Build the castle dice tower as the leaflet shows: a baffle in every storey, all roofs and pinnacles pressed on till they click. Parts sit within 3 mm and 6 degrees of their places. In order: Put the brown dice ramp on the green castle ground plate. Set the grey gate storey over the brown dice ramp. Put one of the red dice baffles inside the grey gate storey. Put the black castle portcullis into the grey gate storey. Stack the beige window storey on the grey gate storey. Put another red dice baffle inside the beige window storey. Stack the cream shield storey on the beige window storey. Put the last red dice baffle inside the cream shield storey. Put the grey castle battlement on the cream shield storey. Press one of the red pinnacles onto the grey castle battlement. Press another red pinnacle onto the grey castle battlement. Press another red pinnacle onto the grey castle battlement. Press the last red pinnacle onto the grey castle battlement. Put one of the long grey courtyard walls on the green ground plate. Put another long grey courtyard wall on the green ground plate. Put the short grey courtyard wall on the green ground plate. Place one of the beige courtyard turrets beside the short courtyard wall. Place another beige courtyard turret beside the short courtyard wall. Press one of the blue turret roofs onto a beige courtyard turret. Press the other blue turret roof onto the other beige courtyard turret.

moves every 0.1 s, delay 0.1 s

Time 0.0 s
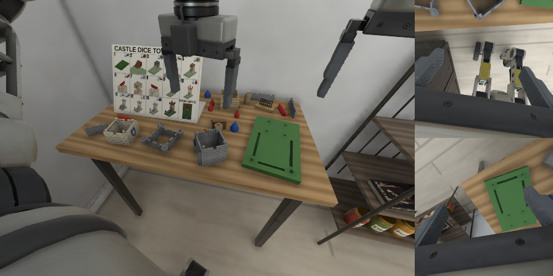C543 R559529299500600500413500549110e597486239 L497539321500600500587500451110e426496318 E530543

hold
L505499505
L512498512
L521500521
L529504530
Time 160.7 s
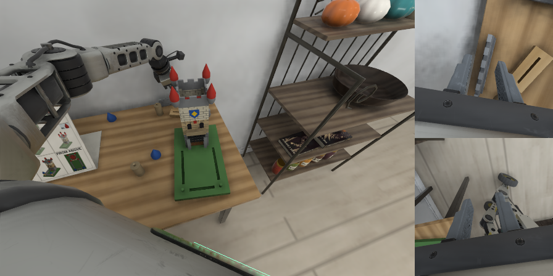C552 R600574263500600500527500404033e626530197 L462611405519593531528525408035e428542322 E520553

L489511501
hold
L500500500
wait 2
L500511500500500499500
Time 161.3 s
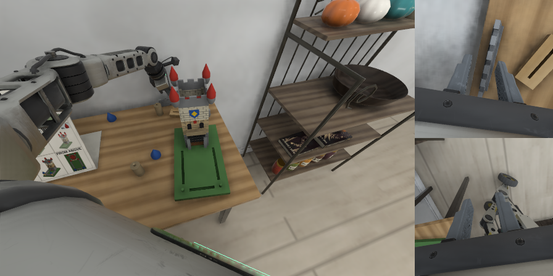C552 R600574263500600500527500404033e626530197 L458615405519593532528526408035e427545321 E520553

L501521500
L501526500
L500524501
L500515500
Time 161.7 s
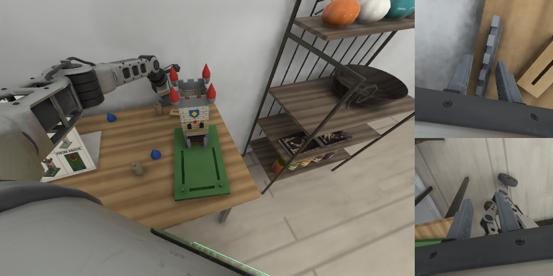C552 R600574263500600500527500404033e626530197 L458624405520593532528526408035e431549321 E520553

hold
hold
L500500500500500500465
hold
L500500500
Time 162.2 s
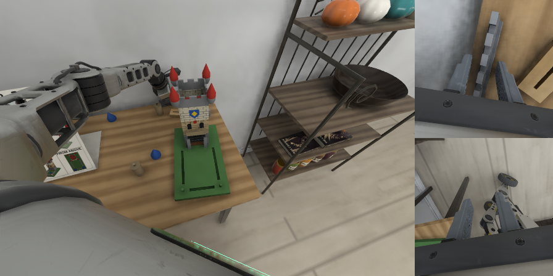C552 R600574263500600500527500404033e626530197 L458626405519593532528526408024e434552321 E520553

hold
L500498500
L500488500
L499476500500499500500e483483501
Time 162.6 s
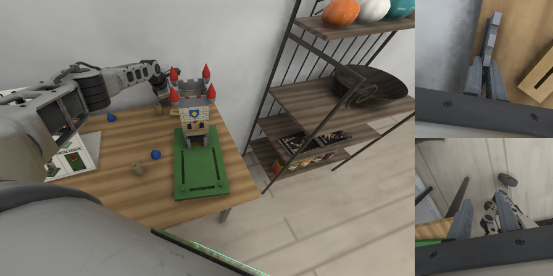C552 R600574263500600500527500404033e626530197 L458626405520593532528526408008e434551321 E520553

L496464496499494499500
L493457489498489499500
L490455481497486499500
L487458474497484498500
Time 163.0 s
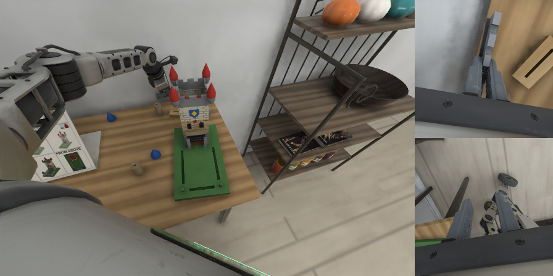C552 R600574263500600500527500404033e626530197 L457612403517593533536525410008e422542320 E520553

L485462468497482497500
L485467462497482497500e463480479
L488474457497483498500
L490480454497483498500
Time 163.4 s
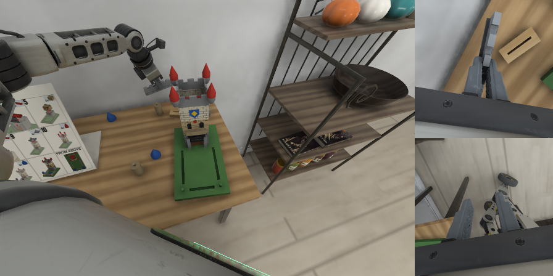C552 R600574263500600500527500404033e626530197 L451595390512594533559520422008e405532312 E520553

L492485451498482497500
L496490449498482497500
L500497449498483497500
L504502449498483497500
